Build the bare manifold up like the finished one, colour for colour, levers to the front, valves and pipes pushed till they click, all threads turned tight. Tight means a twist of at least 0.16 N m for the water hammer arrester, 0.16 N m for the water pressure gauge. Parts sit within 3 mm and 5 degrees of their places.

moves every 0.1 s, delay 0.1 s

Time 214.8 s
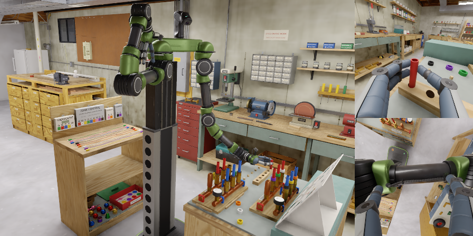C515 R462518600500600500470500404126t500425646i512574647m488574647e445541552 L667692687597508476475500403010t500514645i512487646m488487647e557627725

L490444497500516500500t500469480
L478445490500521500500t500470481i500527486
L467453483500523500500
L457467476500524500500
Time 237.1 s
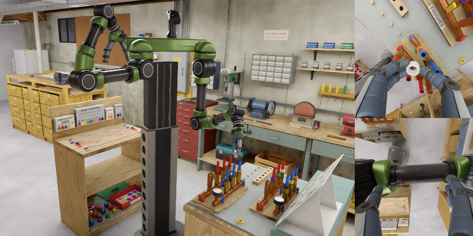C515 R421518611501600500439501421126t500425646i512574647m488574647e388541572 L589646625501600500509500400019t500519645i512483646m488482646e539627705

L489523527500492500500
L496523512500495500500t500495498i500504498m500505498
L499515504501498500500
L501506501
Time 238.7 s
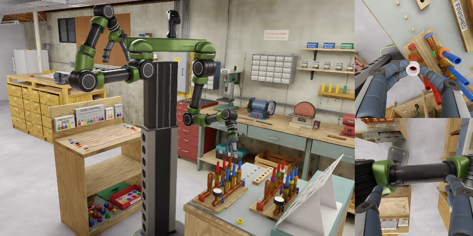C515 R421518611501600500439500421126t500425646i512574647m488574647e389541572 L585658637499600501521501402019t500519644i512483646m488482646e528625717

L501536501
L501531501
L500522502
L500512502
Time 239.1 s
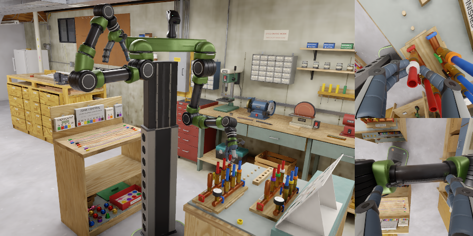C515 R421518611501600500439500421126t500425646i512574647m488574647e389541572 L585669637498600501521501402019t500519644i512483646m488482646e527624719

hold
hold
hold
hold
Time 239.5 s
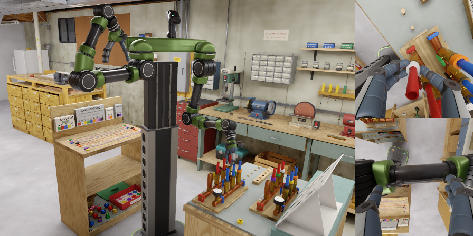C515 R421518611501600500439501421126t500425646i512574647m488574647e389541572 L585673637499600501521501402019t500519644i512483646m488482646e526624719

Lt500497499i500502499m500503499
L501497501t500499500i500500501m500501500
L506488502500498500500t500502500i500498500m500498500
L515481504500496500500t500503500i500497500m500497500
L533484508500493500500t500504500i500496500m500496500
L551493512500490500500t500505500i500494500m500495500
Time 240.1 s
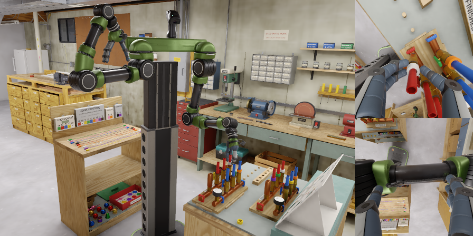C515 R421518611501600500439500421126t500425646i512574647m488574647e389541572 L588669637499600501524501403024t500521645i512481646m488479646e527624718

L563502515500488500500i500495500
L567505516500487499500t500503501i500496500
L568505516500487499500t500502501
L567505515500486499500m500499500
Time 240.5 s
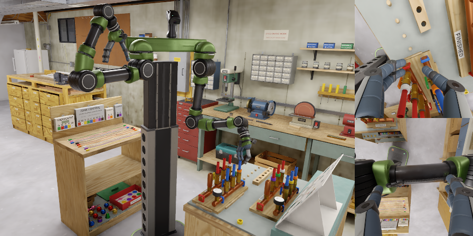C515 R421518611501600500439501421126t500425646i512574647m488574647e389541572 L609669641498600500537501407034t500526645i512475646m488475646e532627707

L567505516500486499500t500501500i500499500
L566505516501487499500
L567505516501487499500
L567505515500487499500
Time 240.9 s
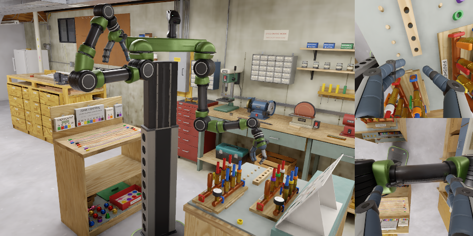C515 R421518611501600500439501421126t500425646i512574647m488574647e388541572 L632671645498600500552501414036t500527645i512474646m488474646e545628698

L567505515500487499500
L566505515500487499500
L566504515500487499500
L566504515500486499500
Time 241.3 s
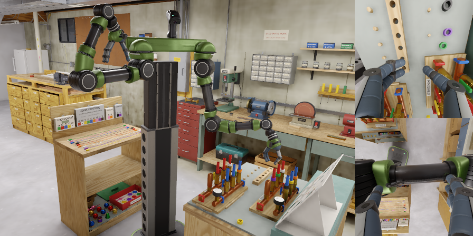C515 R421518611501600500439501421126t500425646i512574647m488574647e388541572 L656673649499600500565501424036t500527645i512474646m488474646e562626692

L566504516500486499500
L566505515500487499500
L565505515500487498500
L563504514500487498500
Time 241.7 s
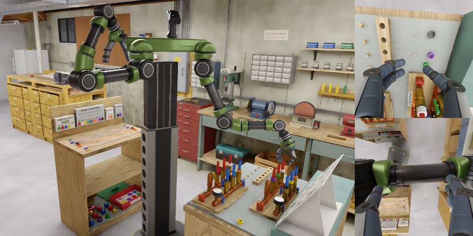C515 R421518611501600500439500421126t500425646i512574647m488574647e388541572 L679675653499600500576501435036t500527645i512474646m488474646e581619688

L555503513500489499500
L544502510500491499500
L526501507
L511500503
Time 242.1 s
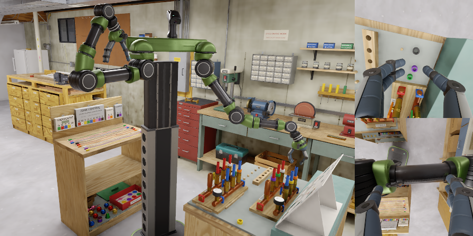C515 R421518611501600500439500421126t500425646i512574647m488574647e388541572 L698676656499600500584501446036t500527645i512474646m488474646e599608686

hold
hold
hold
hold
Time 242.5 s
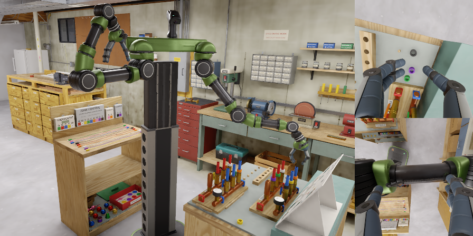C515 R421518611501600500439500421126t500425646i512574647m488574647e388541572 L700676657500600500584500446036t500527645i512474646m488474646e602606686

hold
hold
L500500500
hold
hold
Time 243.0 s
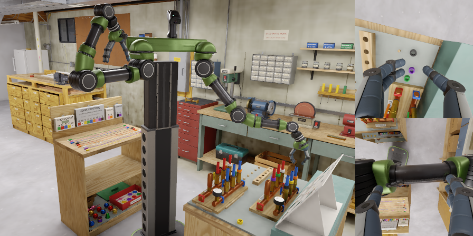C515 R421518611500600500439500421126t500425646i512574647m488574647e388541572 L700676656500600500584500446036t500527645i512474646m488474646e602606686

hold
L499500501
R499504501e502505498 L499504501e500504499
R499512502e502512498 L499512501e500512499
R499521502e502522499 L499521501e501520499
R500529501e502529499 L499528501e502524499
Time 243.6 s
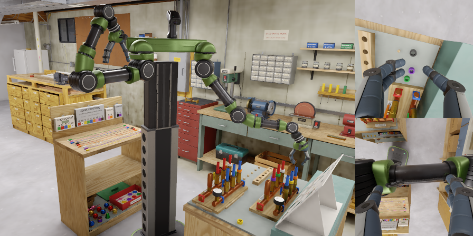C515 R421520611500600500439500421126t500425646i512574647m488574647e388543572 L700678656500600500584500446036t500527645i512474646m488474646e602608686

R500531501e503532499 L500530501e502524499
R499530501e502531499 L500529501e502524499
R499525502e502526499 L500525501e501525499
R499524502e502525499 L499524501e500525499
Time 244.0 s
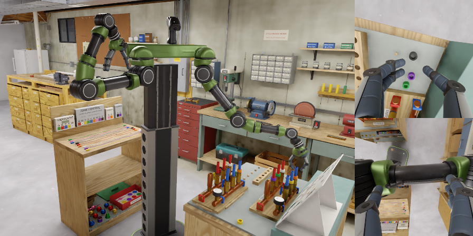C515 R421530611501600500439500421126t500425646i512574647m488574647e388553572 L700688656500600500584500446036t500527645i512474646m488474646e602616686

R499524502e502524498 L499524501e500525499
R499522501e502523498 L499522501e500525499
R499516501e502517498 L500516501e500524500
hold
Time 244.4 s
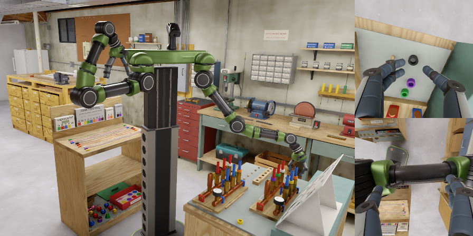C515 R421538612500600500439500421126t500425646i512574647m488574647e388562572 L700696656500600500584500446036t500527645i512474646m488474646e602625686

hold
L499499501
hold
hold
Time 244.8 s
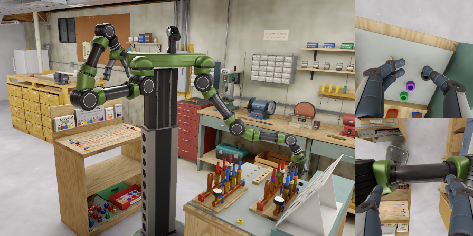C515 R421540611501600500439500421126t500425646i512574647m488574647e388564572 L700699656500600500584500446036t500527645i512474646m488474646e602629686

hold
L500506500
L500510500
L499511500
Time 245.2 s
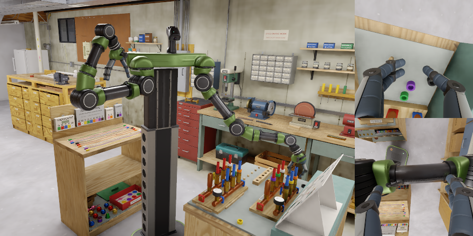C515 R421540611501600500439500421126t500425646i512574647m488574647e388564572 L700699656500600500584500446036t500527645i512474646m488474646e602629686

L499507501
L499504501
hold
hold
